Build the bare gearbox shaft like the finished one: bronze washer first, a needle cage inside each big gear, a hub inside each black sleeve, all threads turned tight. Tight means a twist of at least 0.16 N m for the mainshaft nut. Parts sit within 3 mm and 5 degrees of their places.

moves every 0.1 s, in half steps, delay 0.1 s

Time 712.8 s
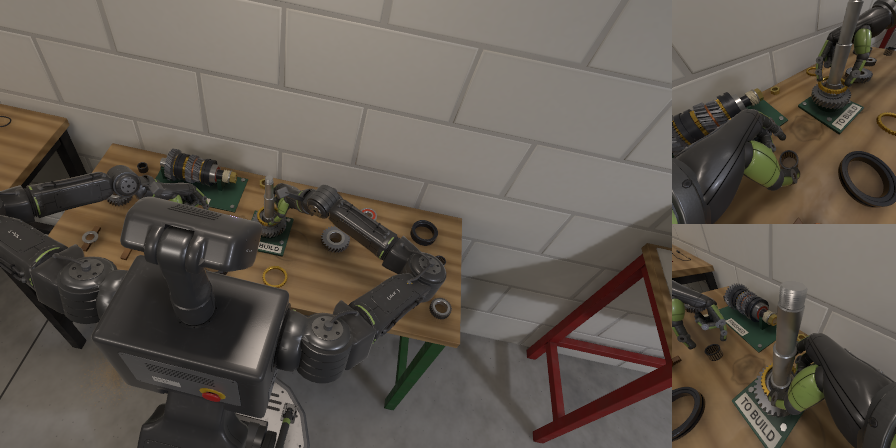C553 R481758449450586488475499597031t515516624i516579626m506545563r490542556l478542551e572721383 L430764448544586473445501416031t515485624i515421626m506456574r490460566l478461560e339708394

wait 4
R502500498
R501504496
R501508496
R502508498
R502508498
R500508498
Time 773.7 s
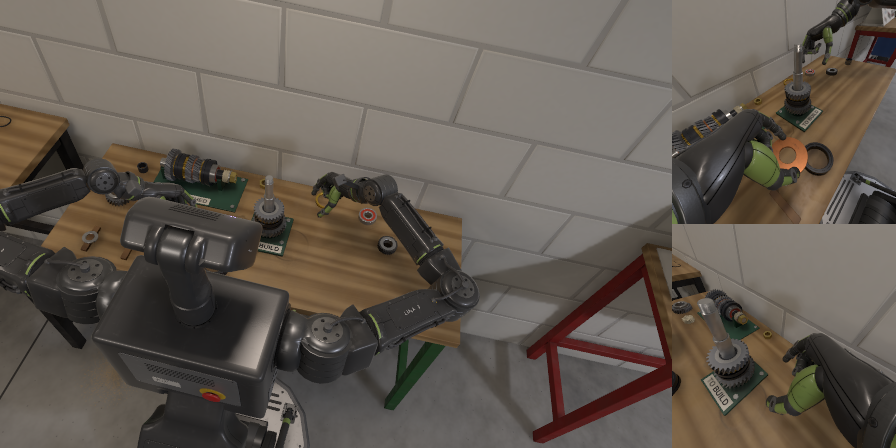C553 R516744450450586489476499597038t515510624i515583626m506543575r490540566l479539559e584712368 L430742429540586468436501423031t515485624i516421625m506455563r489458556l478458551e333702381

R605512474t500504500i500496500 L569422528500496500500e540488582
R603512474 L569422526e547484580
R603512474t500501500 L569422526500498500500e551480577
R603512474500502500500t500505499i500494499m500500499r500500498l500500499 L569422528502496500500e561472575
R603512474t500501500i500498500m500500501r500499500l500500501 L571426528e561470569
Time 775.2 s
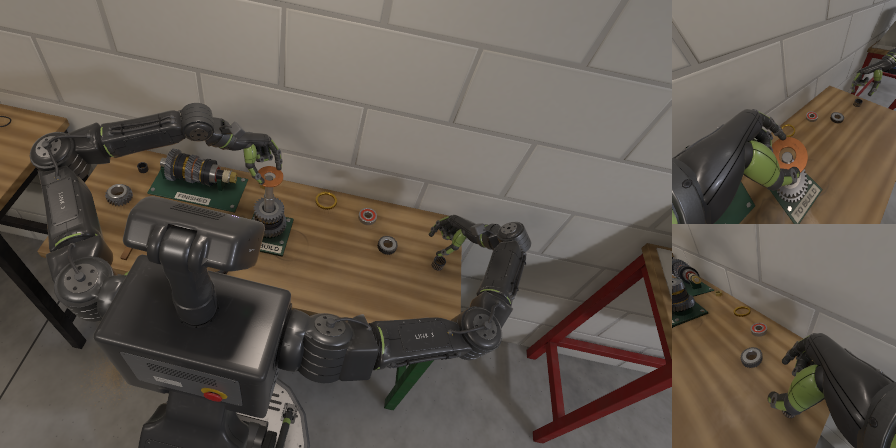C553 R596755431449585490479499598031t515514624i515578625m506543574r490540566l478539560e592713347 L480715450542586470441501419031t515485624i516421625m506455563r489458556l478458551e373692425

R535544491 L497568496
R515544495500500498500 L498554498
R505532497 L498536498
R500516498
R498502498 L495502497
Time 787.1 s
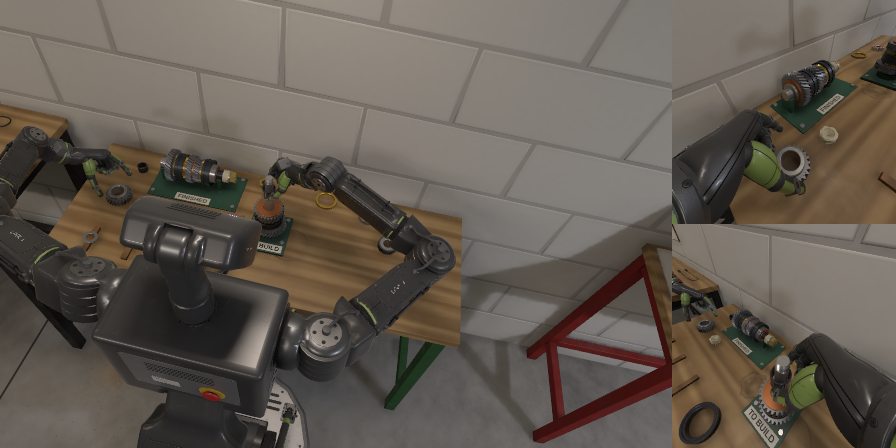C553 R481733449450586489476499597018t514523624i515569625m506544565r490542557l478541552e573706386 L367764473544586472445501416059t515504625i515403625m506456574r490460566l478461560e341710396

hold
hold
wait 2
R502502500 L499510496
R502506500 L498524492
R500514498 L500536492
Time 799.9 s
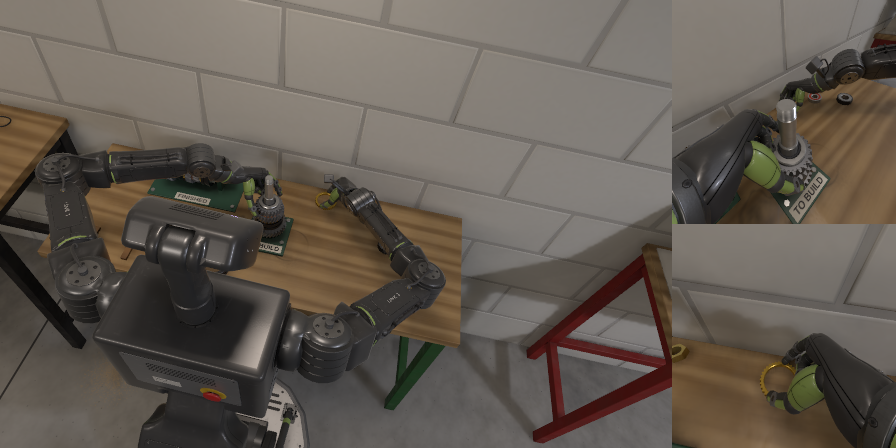C553 R522776481451586517531499595031t517515625i516578626m506545563r490542556l478542551e572724381 L478745451543585469441500419055t515501625i515405625m506456575r490460566l478461560e370706424

R490418492e513460501 L450458533m500500499
R480402484500494500500 L439448529t500507500i500493500
R471398478500484500500 L437442513
R463402471500478500500 L442440488500504500500
R456402466500478500500 L453434459500508500500
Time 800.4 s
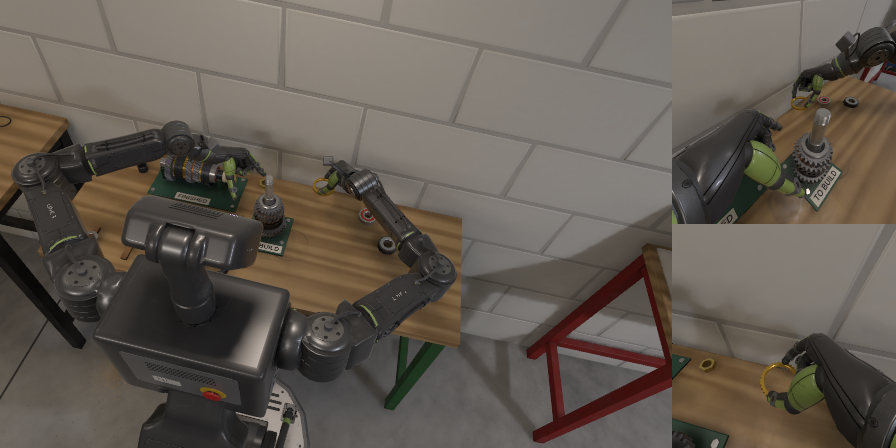C553 R518754478450586514525499597031t517515625i515578626m506545563r490542556l478542551e575715381 L464733457544584469441501419065t515508624i515399625m506456574r490460566l478461560e362703419

R454404465500478500500e501480504 L462444436500510500500e460476467
R456404464500478500500e500458508 L466462425500510502500
R454406465500478500500e498446511 L468494423500510502500
R456404464500478500500 L468524423502510500500
R453408463498478500500 L471554428500512500500
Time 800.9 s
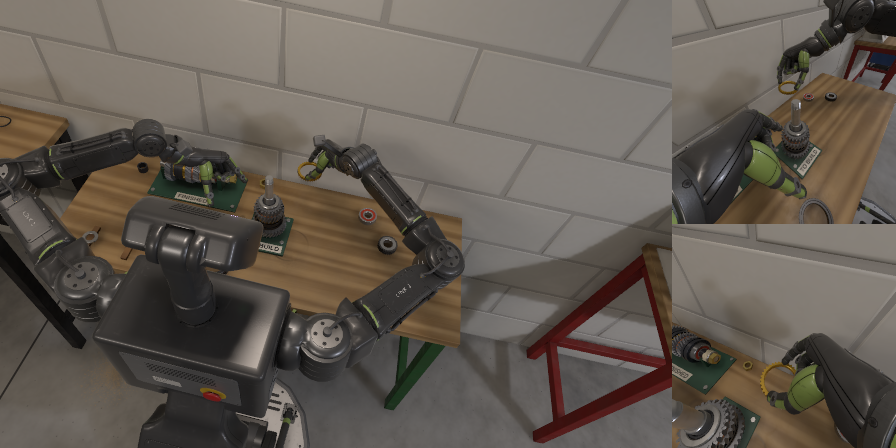C553 R506729468449586504505498600031t516515625i515578626m506545563r490542556l478542551e576704382 L454725439540585466435501424065t515508624i515400626m506456574r490460566l478461560e351698409

R451406463500476500500 L475570438500512500500
R444418459500476500500 L478580443500510500500
R439432452500478500500 L478586445500510502500
R434454448500480500500 L480584451500510502500
R436484450500480502500 L484578461500508500500
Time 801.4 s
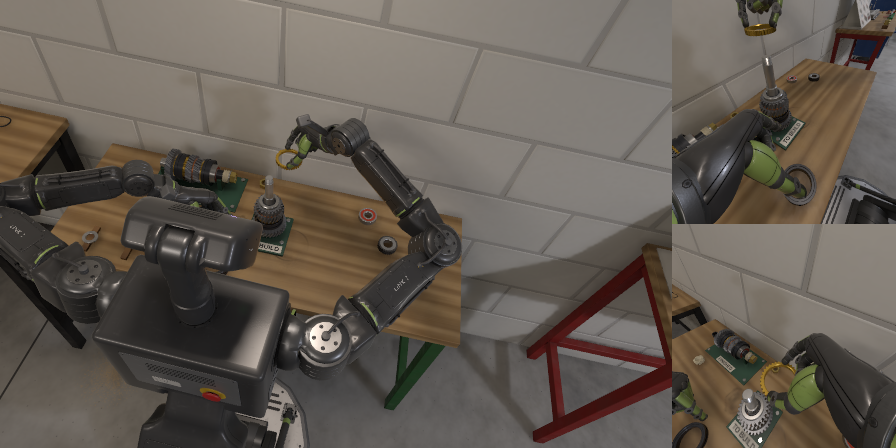C553 R491708457450586493484499599031t516515625i515578626m506545563r490542556l478542551e572695386 L447746424536586463427501431065t515508624i515400626m506456574r490460566l478461560e342705398

R449514460500484502500e493502508 L490570473502506500500e493514487
R468540474 L496564482e499512496
R485552485500498500500 L498552490e504512501
R496562493 L501538494
R502566498 L502522498
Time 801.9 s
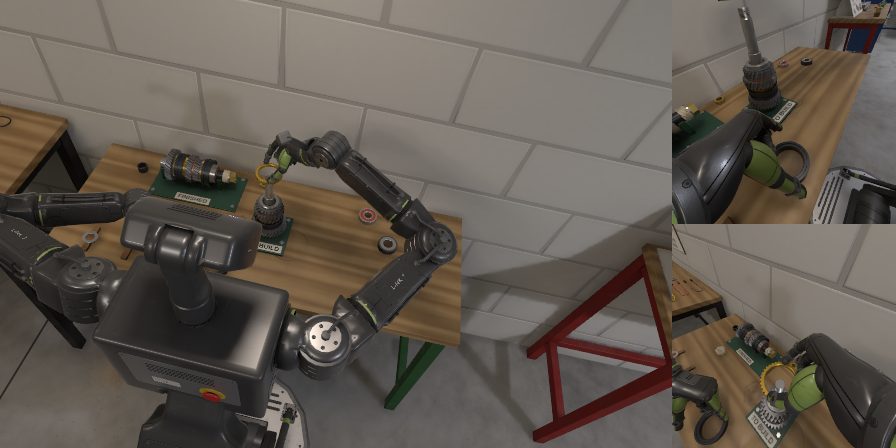C553 R481714450450586489475499597031t516515625i515578626m506545563r490542556l478542551e571697388 L445762419535586462425501434065t515508624i515400626m506456574r490460566l478461560e340709395

R502572498
R502568498 L500500498
R502562498
R502550500
R502534500
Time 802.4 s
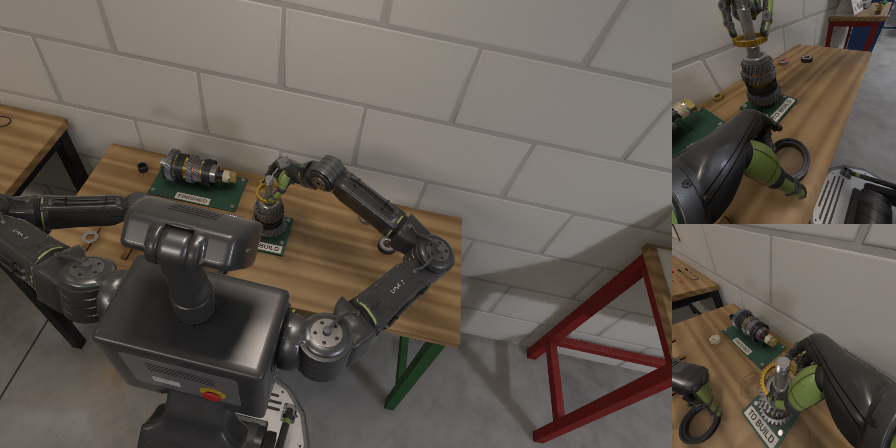C553 R481734449450586488475499597031t516515625i515578626m506545563r490542556l478542551e572707386 L445766418535586462425501434065t515508624i515400626m506456574r490460566l478461560e340710395

R502518498
hold
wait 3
R502498498
R504498499
hold
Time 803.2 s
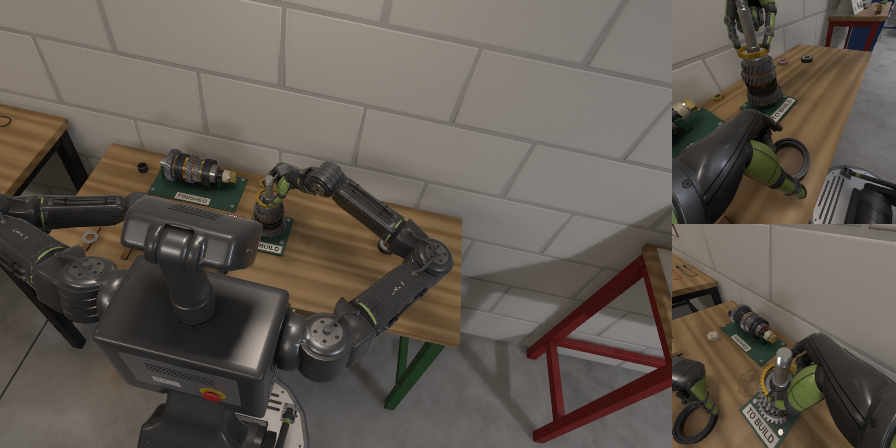C553 R481738449450586488475499597031t516515625i515578626m506545563r490542556l478542551e572709386 L445765419535586462425501434065t515508624i515400626m506456574r490460566l478461560e340710395

hold
hold
L502498498
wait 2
R499500496
R499504496
R499508496
R500508498
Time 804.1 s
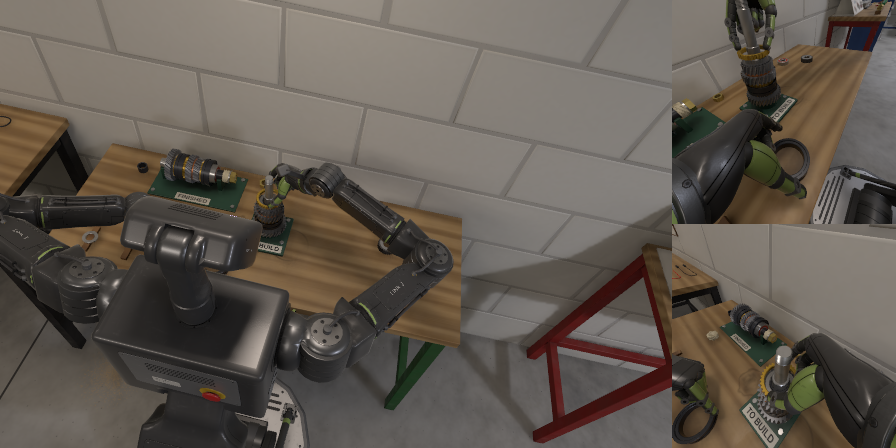C553 R481738449450586488475499597031t516515625i515578626m506545563r490542556l478542551e572710386 L445765418535586462425501434065t515508624i515400626m506456574r490460566l478461560e341710395

R502508498
R502508498
hold
R500502500
hold
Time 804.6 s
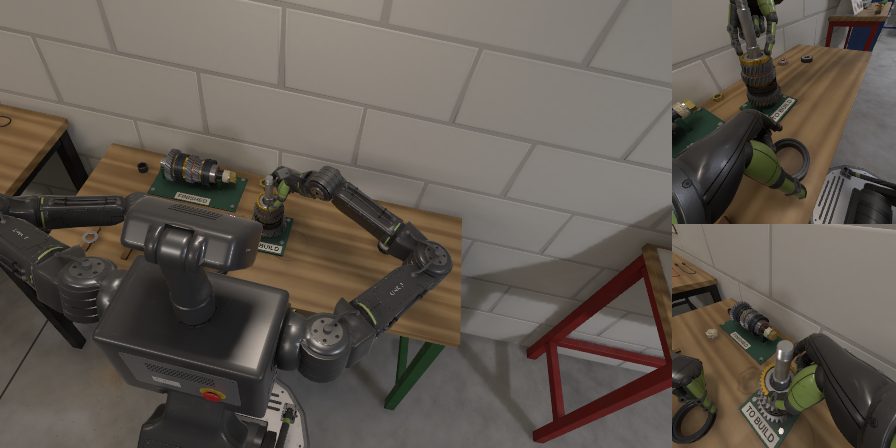C553 R481741449450586488475499597031t516515625i515578626m506545563r490542556l478542551e572711385 L445766418535586462425501434065t515508624i515400626m506456574r490460566l478461560e341710395

hold
R502496498
hold
Rt501528493r500501500
Rt500520496i502480496m500500503r500500502l500499501
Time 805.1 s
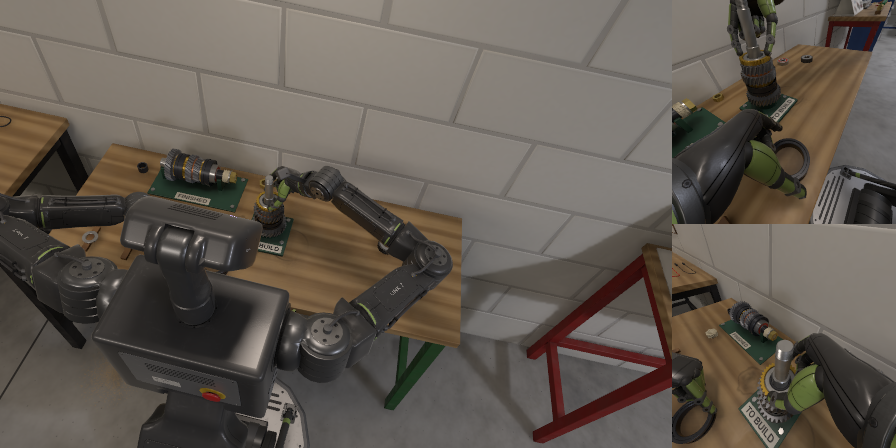C553 R481741449450586488475499597031t516515625i515578626m506545563r490542556l478542551e572711385 L445766418535586462425501434065t515508624i515400626m506456574r490460566l478461560e341710395

Rt499504499i500497499m500499506r500498506l501497503
Rt499493500i500508500m500499510l501498507
Rt499491500i499510500m500499508r500499507
Rt499490500i499510500m500500505
Ri500503500r500500502l500500502
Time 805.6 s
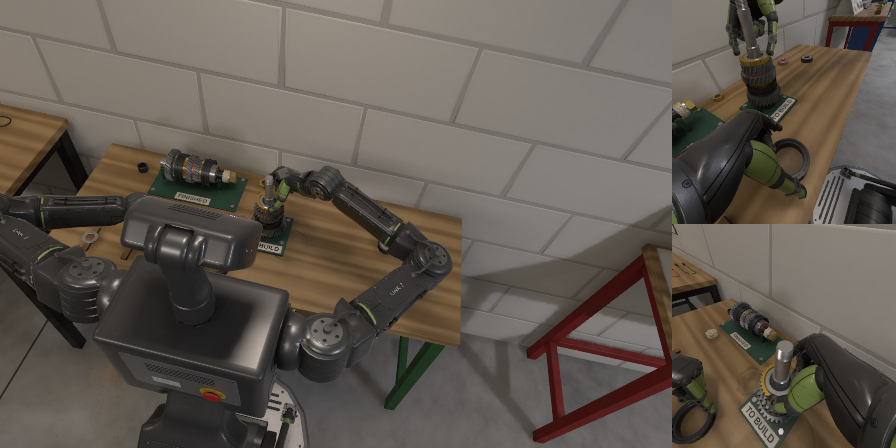C553 R481741449450586488475499597039t515510625i515584626m507543572r490540563l479539557e572711385 L445765418535586462425501434065t515508624i515400626m506456574r490460566l478461560e341710395

Rt500499500r500500502
Rt500501500r500500501
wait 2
R515490501
R532480506
R555466511e522478479
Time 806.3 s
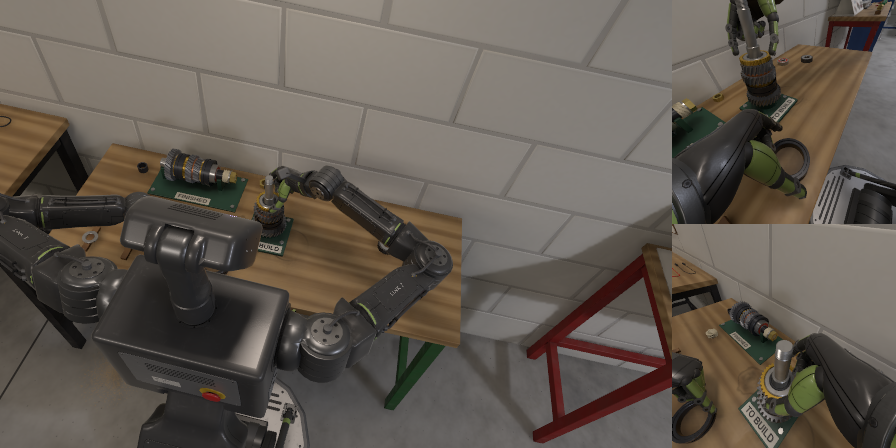C553 R481741449450586488475499597044t515506624i515587626m507544574r490540566l478539559e573711385 L445765418535586462425501434065t515508624i515400626m506456574r490460566l478461560e341710395

R574458511t500497500i500503500
R592464509
R601482503t500498500
R605506494500502500500
R603524486
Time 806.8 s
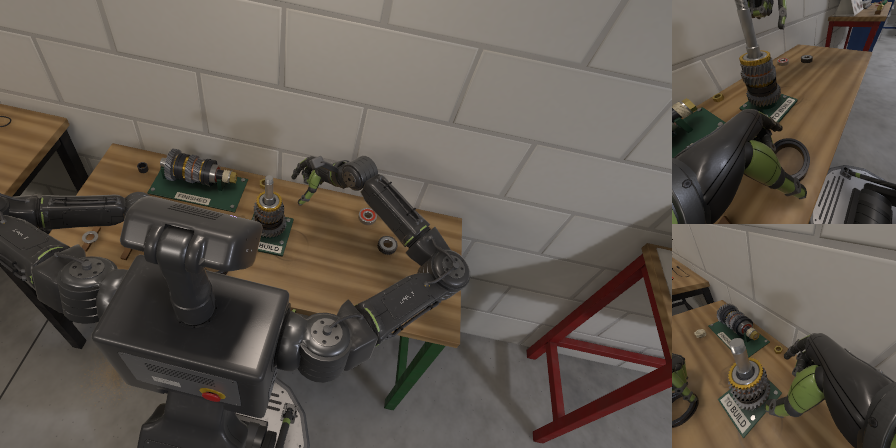C553 R499733452450586488475499597048t515504624i515590626m507544574r490540566l478539559e580707376 L445765418535586462425501434065t515508624i515400626m506456574r490460566l478461560e341710395

R601534483500502500500
R599538483500502500500e527508443
R599538483
R599538483500502500500
R599538483
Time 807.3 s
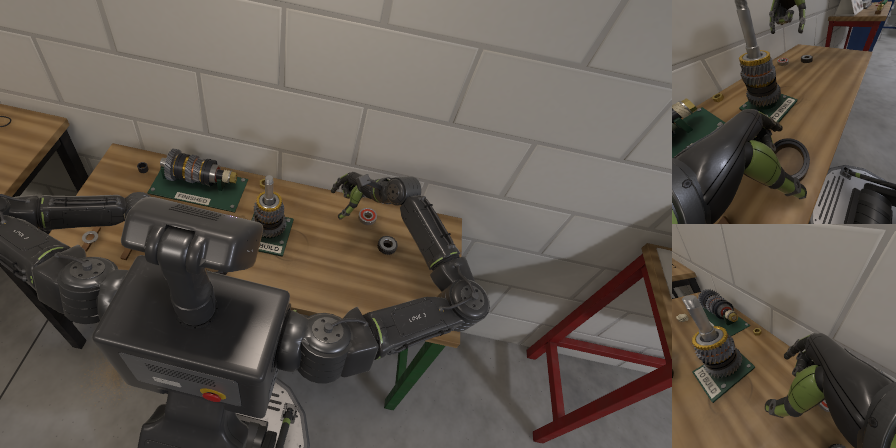C553 R526741449449586489477499597048t515504624i515590626m507544574r490540566l478539559e588710361 L445766418535586462425501434065t515508624i515400626m506456574r490460566l478461560e341710395

R599538483500502498500
R599536483
R594538482500502498500
R587542484e504504479
R577546486500502500500
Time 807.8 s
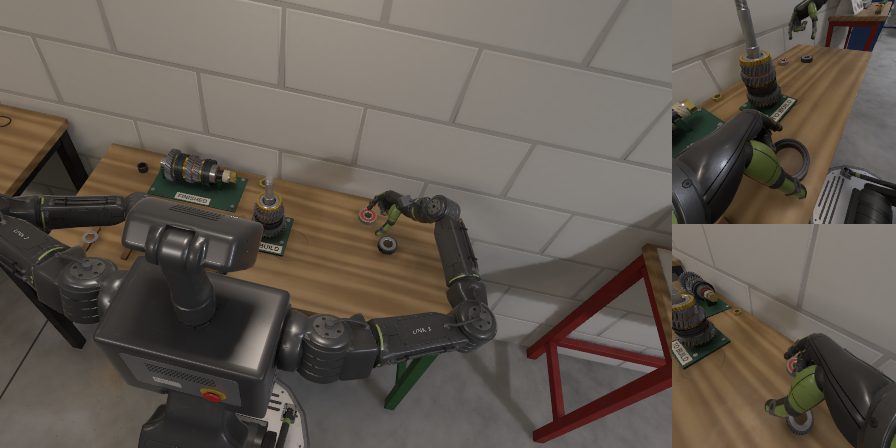C553 R556752445449586490479499598048t515504624i515590626m507544574r490540566l478539559e591713351 L445765418535586462425501434065t515508624i515400626m506456574r490460566l478461560e341710395

R555550490
R529552494
R512546498
R504532499
R500516498
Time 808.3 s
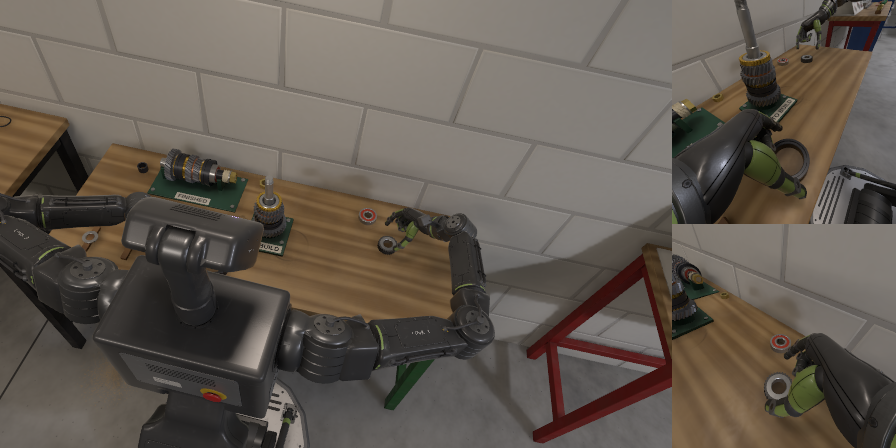C553 R568765443449585490480499598048t515504624i515590626m507544574r490540566l478539559e590717350 L445765418535586462425501434065t515508624i515400626m506456574r490460566l478461560e341710395

hold
hold
hold
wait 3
R496496499
hold
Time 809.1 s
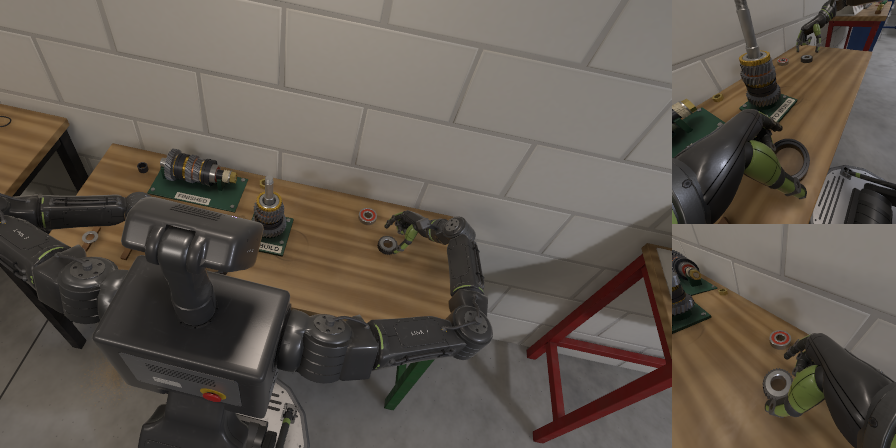C553 R569768443449586490480499598048t515504624i515590626m507544574r490540566l478539559e590718350 L445765418535586462425501434065t515508624i515400626m506456574r490460566l478461560e341710395

hold
hold
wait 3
R500508500
R500520500
R498530500
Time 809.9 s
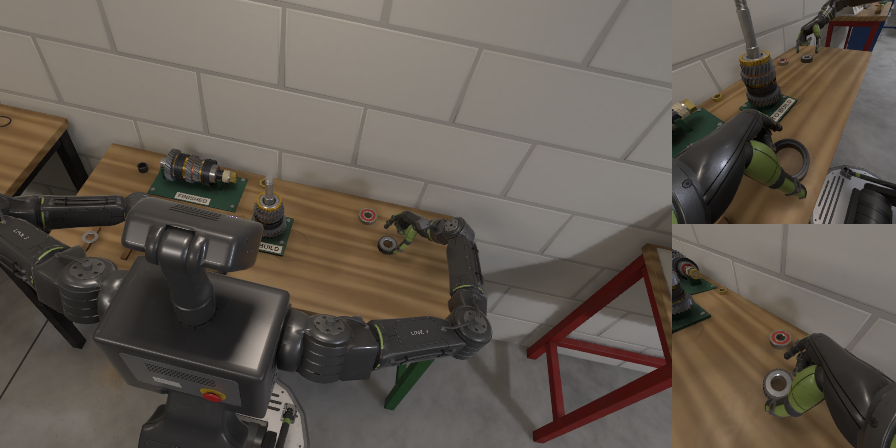C553 R568770443449586490480499598048t515504624i515590626m507544574r490540566l478539559e590718351 L445765418535586462425501434065t515508624i515400626m506456574r490460566l478461560e341710395

R498532498
R500526498
R500518498
R498508498
hold
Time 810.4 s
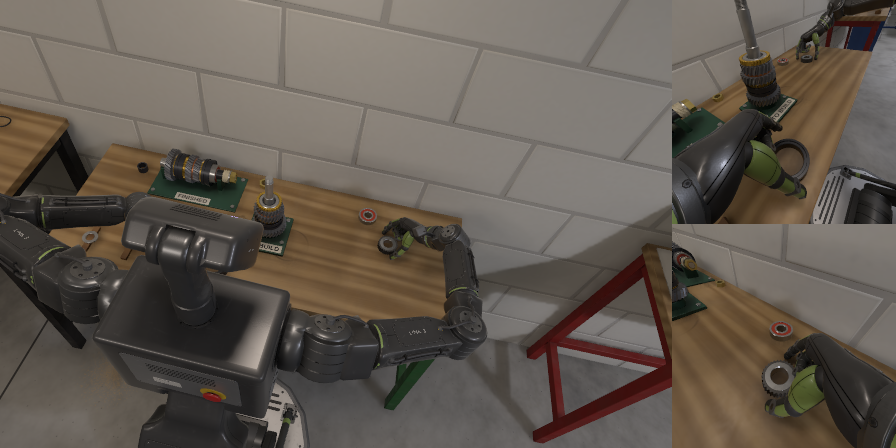C553 R568777443449585490480499598048t515503624i515590626m507544574r490540566l478539559e589722352 L445765418535586462425501434065t515508624i515400626m506456574r490460566l478461560e341710395

hold
Rt500504500i500496500
hold
Rt500504500i500496500
Rt500504500i500496500
Rt500504500i500496500
Rt500504500i500496500
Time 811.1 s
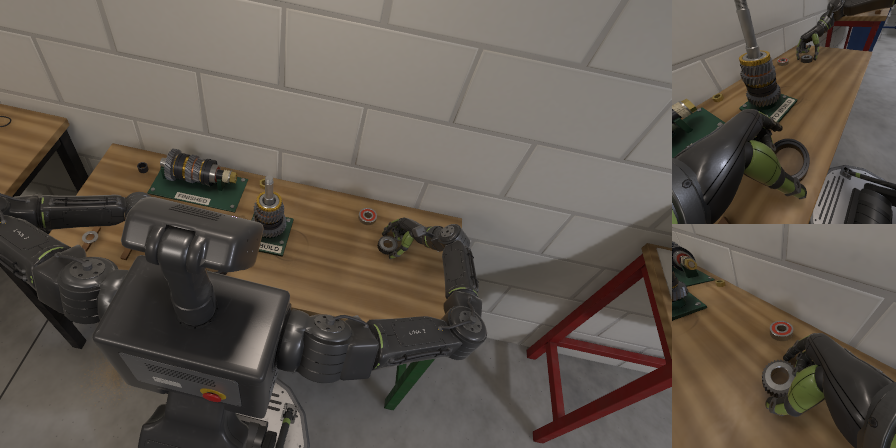C553 R568777443449586490480499598042t515508624i515585626m507544574r490540566l478539559e589722352 L445765418535586462425501434065t515508624i515400626m506456574r490460566l478461560e341710395

Rt500504500i500495500
Rt500504500i500495500
Rt500499500i500499500
Rt500507499i500493499m500500499r500500499
Rt500515499i501485498m500500497r500500497l501500497
Rt501521498i502480497
Rm500500497r500500497
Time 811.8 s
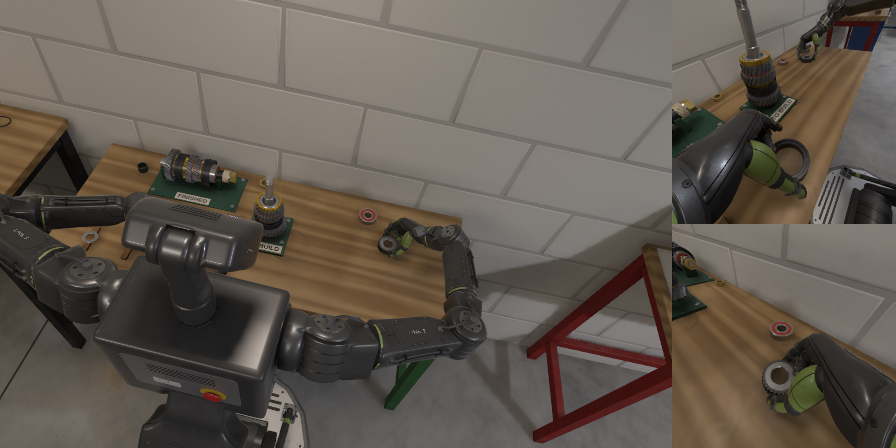C553 R568777443449586490480499598035t515512624i515579625m507544572r490540564l479539558e589722352 L445765418535586462425501434065t515508624i515400626m506456574r490460566l478461560e341710395

Rt501522497i502479496m500500497r500500497l501501498
Ri502478496m500500497l501501498
Rm500500497r500500497l500500498
Rm500500497l500500498
R500488498m500500497r500501497l500500498
R500472498
R492446500m500500497r500501498l500501498
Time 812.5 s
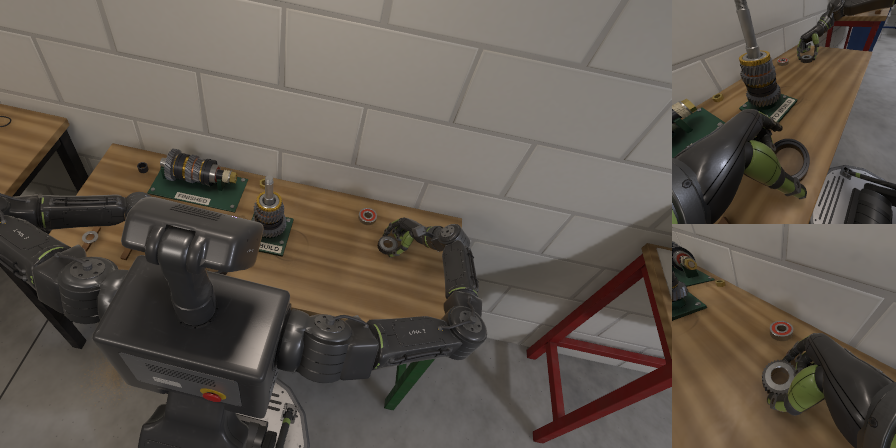C553 R568777443449586490480499598034t515512625i515579625m507544566r490541559l479540553e589722352 L445765418535586462425501434065t515508624i515400626m506456574r490460566l478461560e341710395

R482422500e511466492
R464410502e511460494
R444410504m500501499r500501499l500501499
R425418503500498500500
R417424505
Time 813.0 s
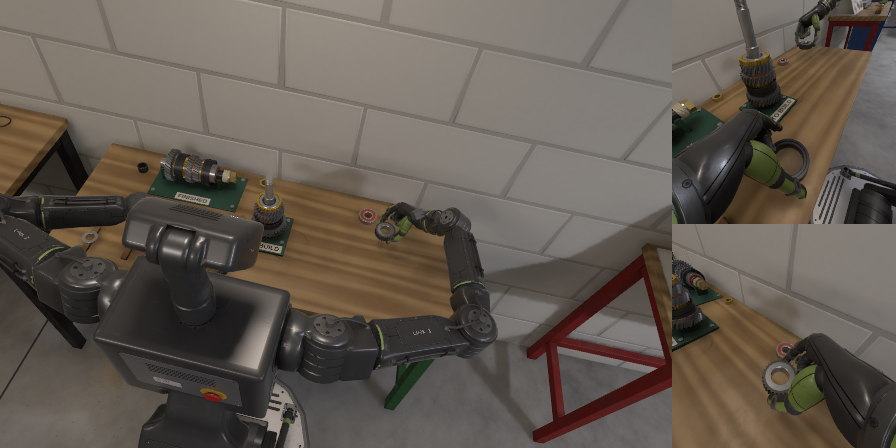C553 R561758444449586491480499598034t514512625i515579625m507544563r490542557l478541551e591714350 L445765418535586462425501434065t515508624i515400626m506456574r490460566l478461560e341710395

R413428506
R413430506500498500500
R415430504
R415428504500498502500
R415428504
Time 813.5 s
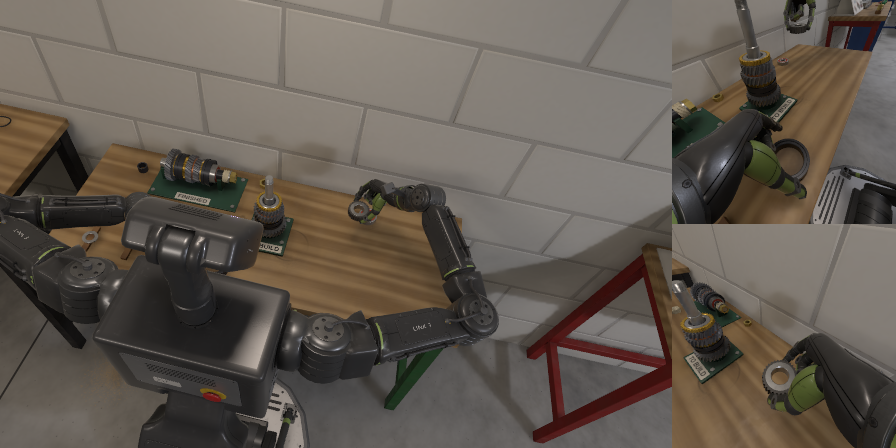C553 R539740445450586490478499598034t514512625i515579625m507545562r490542556l478542551e590709355 L445765418535586462425501434065t515508624i515400626m506456574r490460566l478461560e341710395

R415428504500498502500e485474546
R415430504e483472546
R415430504e480470549
R413430504500498500500
R413432504
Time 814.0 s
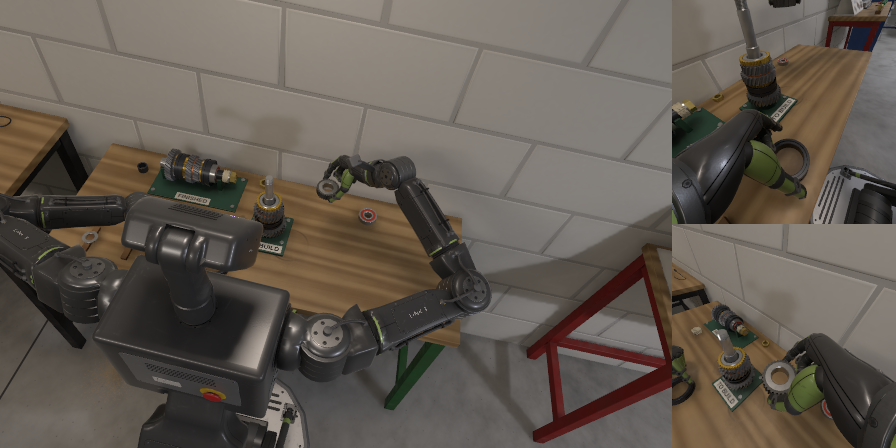C553 R516722447450586489477499597034t514512625i515579625m507545562r490542556l478542551e586703367 L445765418535586462425501434065t515508624i515400626m506456574r490460566l478461560e341710395

R409438505
R405448504500498502500
R405468504
R413490504e455480550
R433514504e467492536
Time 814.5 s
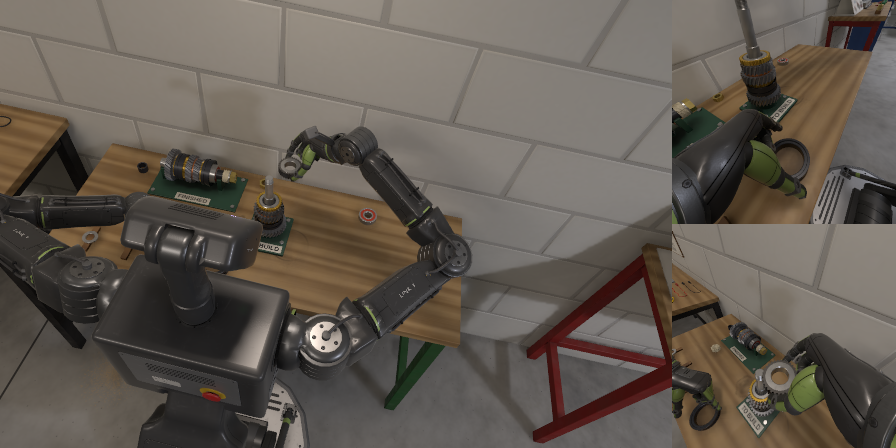C553 R494708448450586489476499597034t514512625i515579625m507545562r490542556l478542551e576695383 L445766418535586462425501434065t515508624i515400626m506456574r490460566l478461560e341710395

R457534501e482512520
R479556498e495528507
R496568499e504530497
R504572497
R504572497
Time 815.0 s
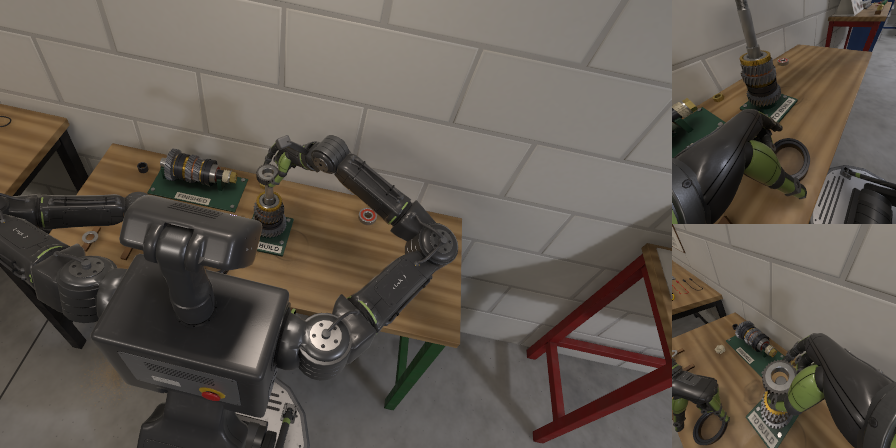C553 R481719449450586489476499597034t514512625i515579625m507545562r490542556l478542551e572698387 L445766419535586462425501434065t515508624i515400626m506456574r490460566l478461560e341710395

R502558498
R502544498
R502524498
hold
hold
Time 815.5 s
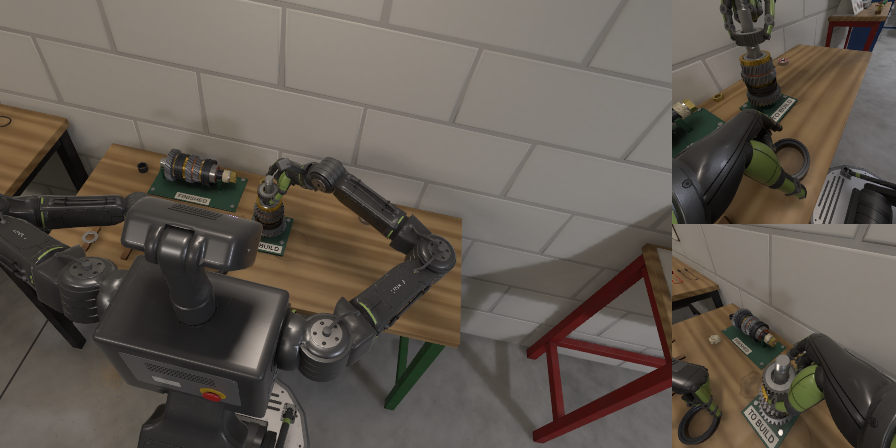C553 R481734449450586488476499597034t514512625i515579625m507545562r490542556l478542551e573706386 L445765419535586462425501434065t515508624i515400626m506456574r490460566l478461560e340710395

hold
hold
R502496500
R504496499
R504496497
hold
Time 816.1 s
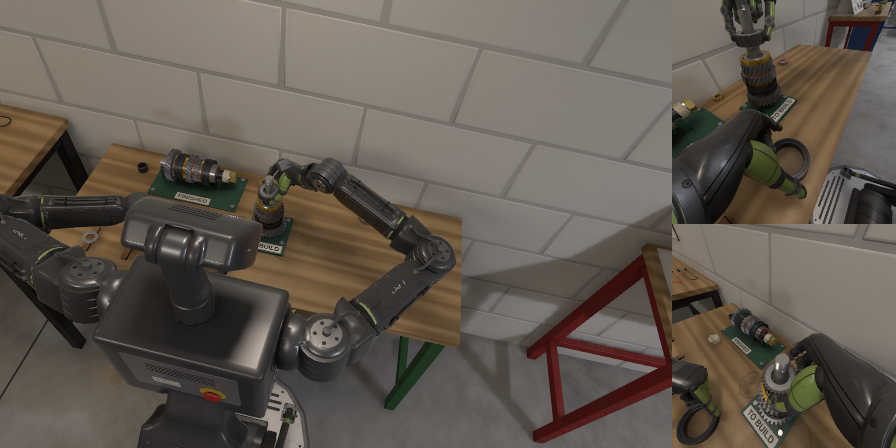C553 R481734449450586489476499597034t514512625i515579625m507545562r490542556l478542551e573706386 L445766418535586462425501434065t515508624i515400626m506456574r490460566l478461560e341710395

hold
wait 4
R502500498 L502510502
R502504500 L503522504
R502512500 L502532502
R502516498 L502536500
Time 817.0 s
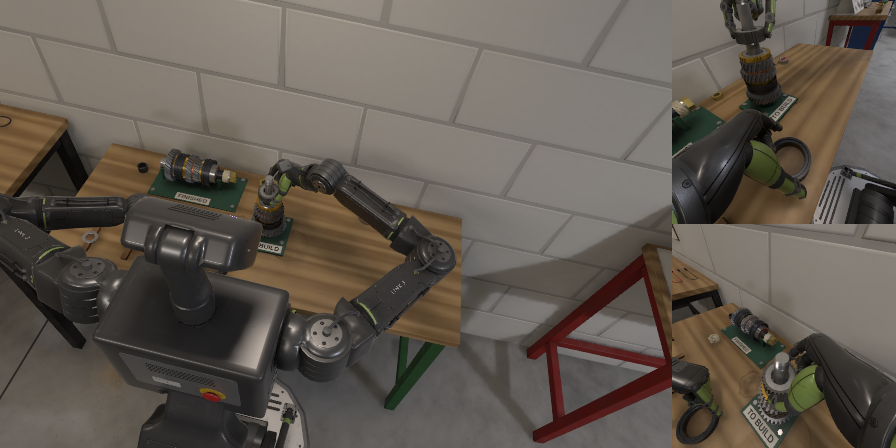C553 R481735449450586489476499597034t514512625i515579625m507545562r490542556l478542551e573707386 L445768419535586462425501434065t515508624i515400626m506456574r490460566l478461560e341711396

R501520496 L502530498
R502522498 L500522498
R502512498 L500510498
R502502498
hold
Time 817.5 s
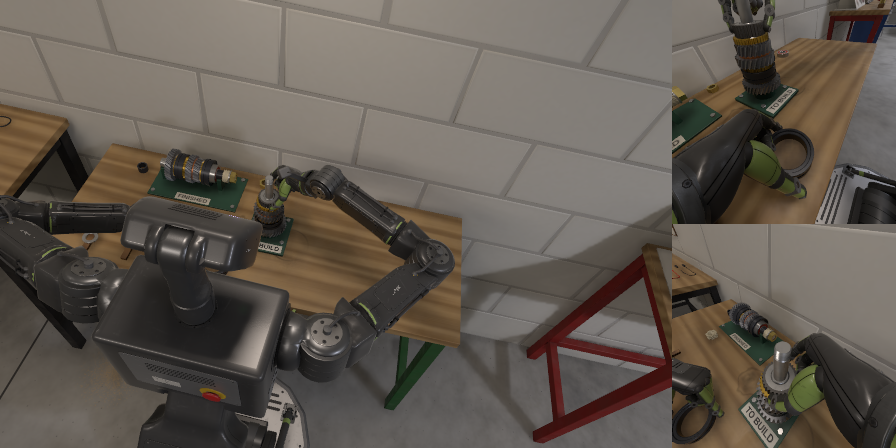C553 R481740449449586489476499597034t515512625i515579625m507545562r490542556l478542551e573709385 L445775419535586462425501434065t515508624i515400626m506456574r490460566l478461560e342714397

L502498498t500495500i500503500
Li500503500
Lt500495500i500497499
Lt500496500
Lt500495500
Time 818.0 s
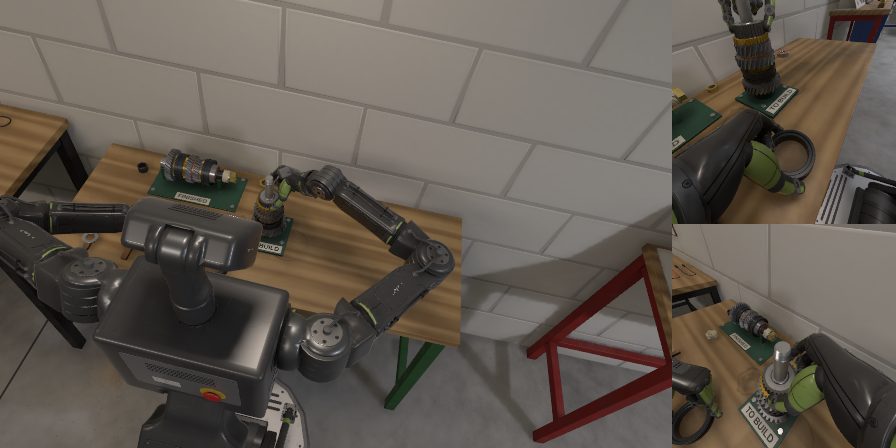C553 R481740449450586488476499597034t515512625i515579625m507545562r490542556l478542551e573709385 L445775419535586462425501434058t515502624i515403626m506456574r490460566l478461560e342714397

Lt500496501i501500500
Lt500485501i500513502m500500498r500499498l501499498
Lt501474500i501524503m500500497r500500497
Lt502470499i501525502m500500497l501499497
Lt502469498m500500497r500500497
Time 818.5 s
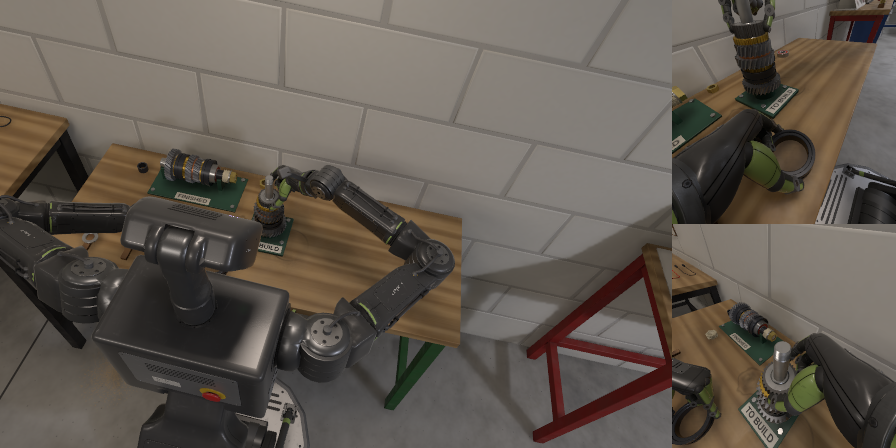C553 R481740449450586488476499597034t515512625i515579625m507545562r490542556l478542551e573709385 L445775419535586463425501434052t515499625i516409628m506456571r490460564l479460557e342714397

Lt502469498m500500497r500500497l501500498
Lt502469498m500500497r500500497l500500498
Lm500500497r500500497l500500498
Rt501511499i501489499
Rt499500500i500499500 Lm500500497r500499497l500499498
Rt500498500i500502500
Rt500496500i500504500 Lm500500497r500499498l500499498
Rt500493500i500508500m500499503r500499502l500499501
Rt500495500m500499507r500497503l501497503
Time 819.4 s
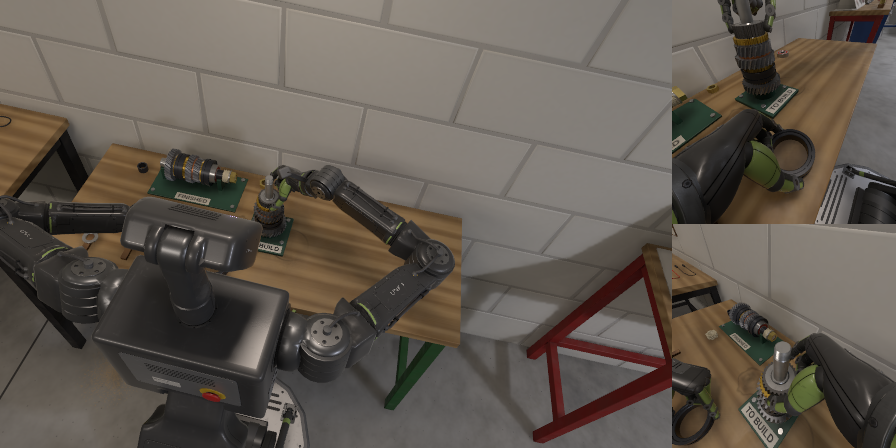C553 R481740449449586489476499597039t515509625i514582625m507545562r490542556l478542551e573709385 L445775419535586463425502434051t515498625i516409628m506456564r490459557l478459552e342714397

Rt500498500m500499508r500499506l501498505 Lm500499499r500499499l500499499
Rm500500506r500500504
Rt500501500m500500505r500500503l500500502
Rr500500502l500500503 Lr500498499
Rr500500502
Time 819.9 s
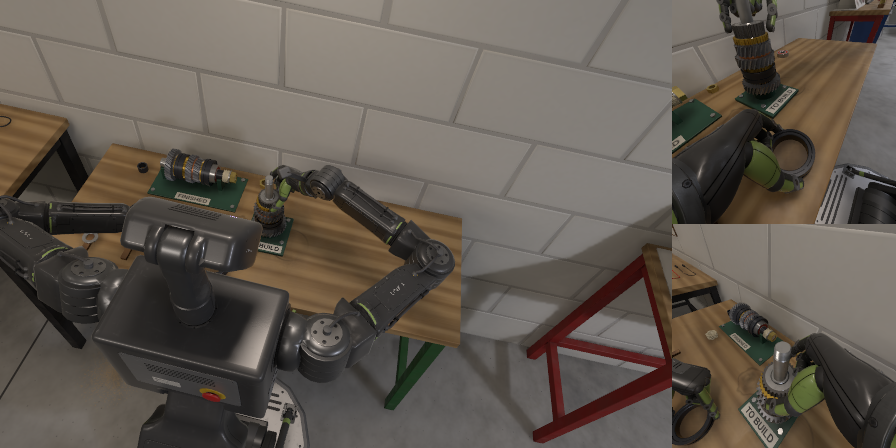C553 R481740449449586489476499597046t515505625i514588625m507543572r490540562l479539556e573709385 L445775419535586463425502434051t515498625i516409628m506455562r490458556l478458551e342714397

Ri501499500r500500502l500500503
Rr500500502
R508494500r500500502 L500490498
R521486504 L500476498
R542472507l501500500 L504450501
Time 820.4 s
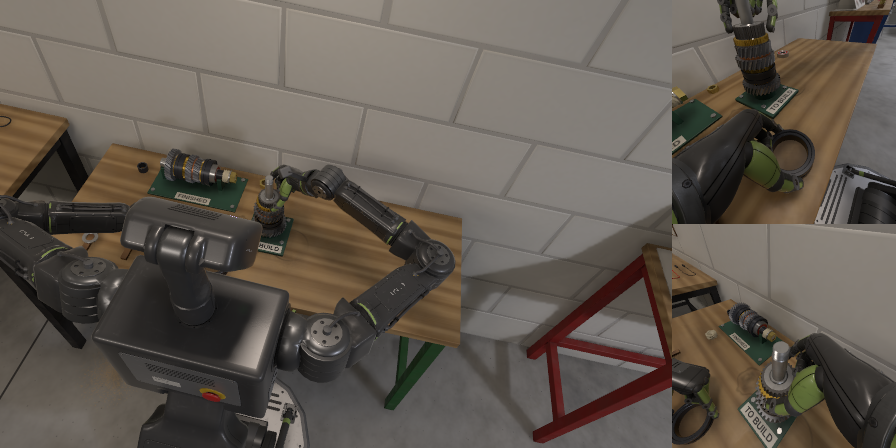C553 R482740450450586488476499597045t515505625i515587625m507543574r490540566l478539559e573709385 L445774419535586462425501434051t514497625i516409628m506455562r490456555l478458551e342713397

R566460511 L509422504
R585462515501500496500t500499500i500502500 L515404511500498500500t504471498e500466508
R596476521502500491500 L522398518500494500500
R599498524503502485500e519484475 L530398526500492500500
R595522523504502479500 L533400530500492500500
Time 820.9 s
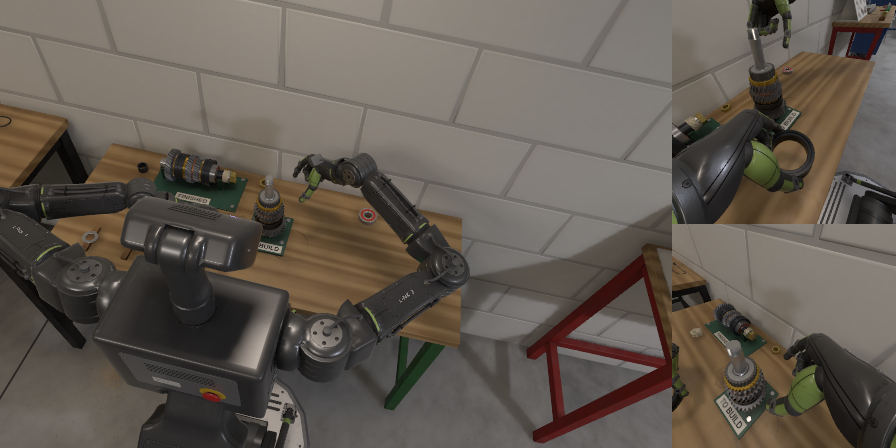C553 R503732455453588490476499597046t515505625i515589625m507543574r490540566l479539559e579706378 L449753423536586464427501431051t515497625i516409628m506455562r490456555l478458551e342707398

R590538522505502474500 L533402532500492500500
R590544522507502474500 L535402531500492500500
R590546522507504474500 L535404531500492500500
R588546520507504474500 L535404531500492500500
R588548520506502472500 L536404533500490500500
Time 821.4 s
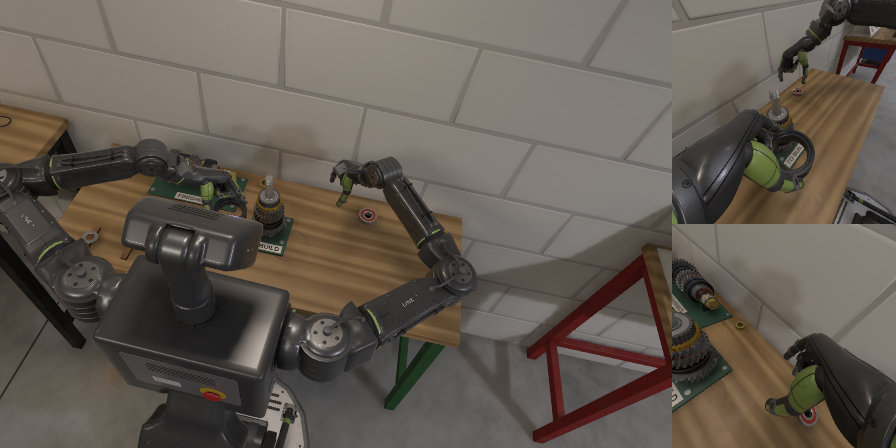C553 R528744461474596495478499597046t515505625i515589625m507543574r490540566l479539559e582706374 L458727431538586466432501426051t515497625i515408628m506455562r490456555l478458551e350700408

R588546522507502474500 L538406535500490500500e547456539
R582548522507504474500 L545416540500490500500e553456540
R574550519507504474500 L553432548502492500500e562460540
R556554515504502481500 L556458552502492500500
R537556509502500489500e496512503 L553486550500492500500
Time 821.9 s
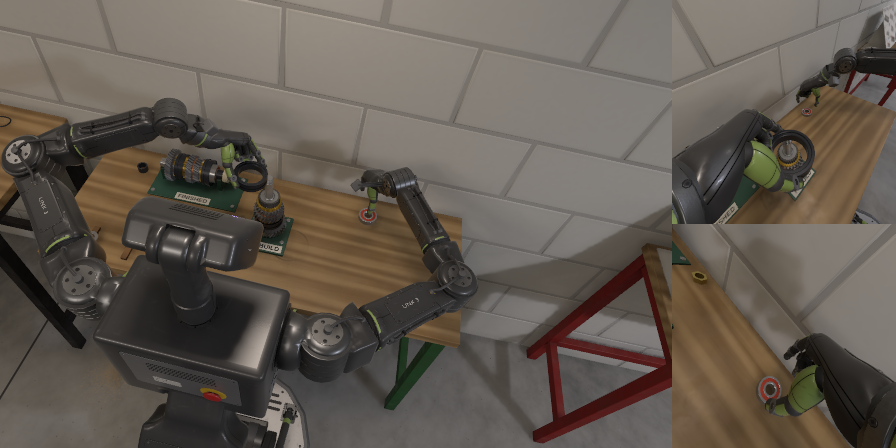C553 R551758467497600501480499598046t515505625i515589625m507543574r490540566l479539559e583709372 L470706443541586469439501421051t515497625i515408628m506455562r490456555l478458551e363689419

R517550503 L543516540i500521500
R506538501 L528538525502496498500
R500522498 L511554512502498498500
R497508496 L502566502
L498572498
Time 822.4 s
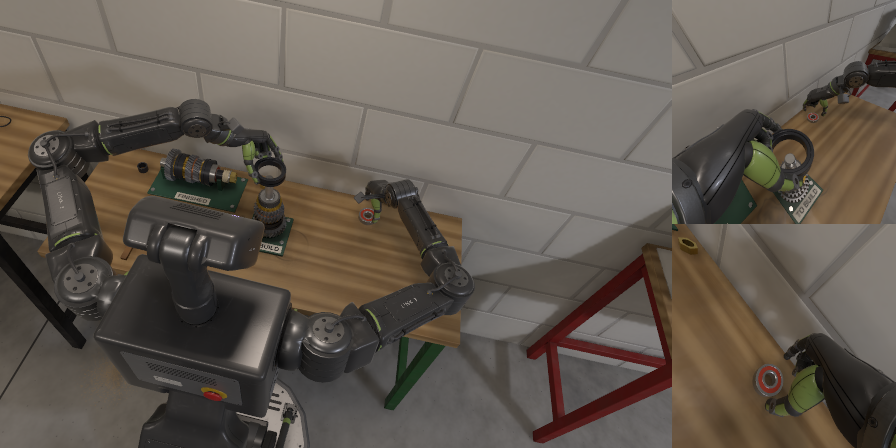C553 R555769468500600501479499598046t515505625i515589625m507543574r490540566l479539559e582712372 L479715451542586470441501419049t515496625i514409627m506455562r490456555l478458551e373691425

L497572496e491528498
L497562496e496524499
L498542498
L498522498
hold
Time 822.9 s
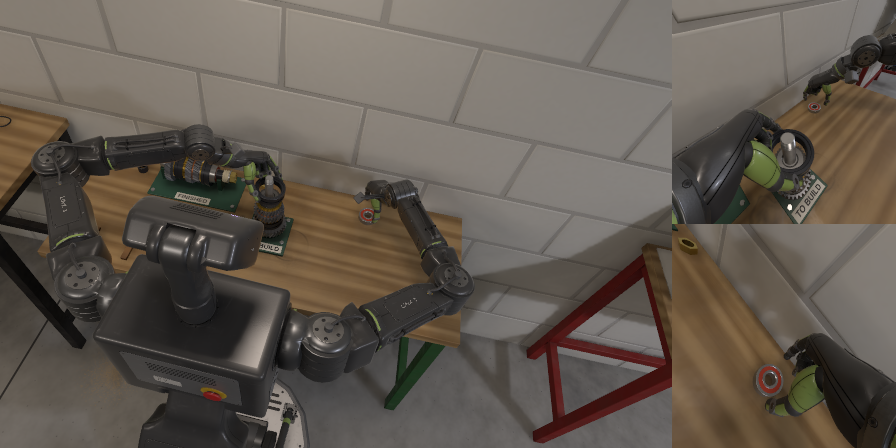C553 R555769468500600501480499598046t515505625i515589625m507543574r490540566l479539559e582712372 L479732451542586471442501419049t515496625i514409627m506455562r490456555l478458551e371699425

L497498496
hold
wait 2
Lt501473498i502521501
hold
R496496499
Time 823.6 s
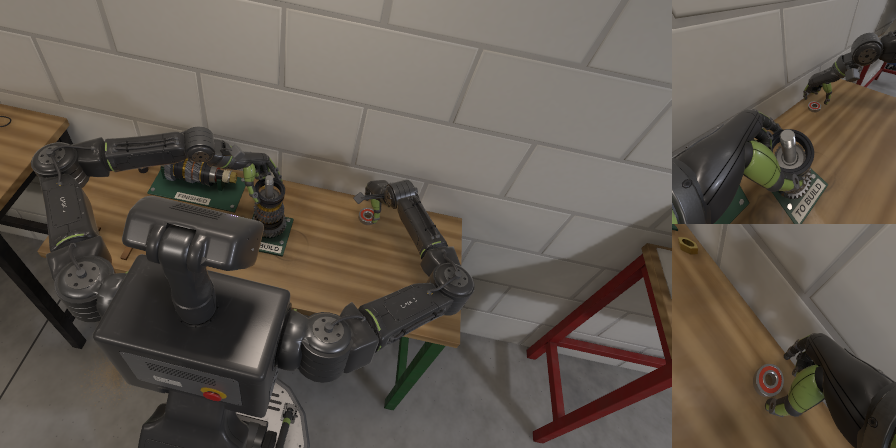C553 R555769468500600501479499598046t515505625i515589625m507543574r490540566l479539559e582712372 L479732451542586471442501419049t515496625i514409627m506455562r490456555l478458551e371699424

L498494498
hold
L498496498
hold
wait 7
R498498498 L497494496497500495500
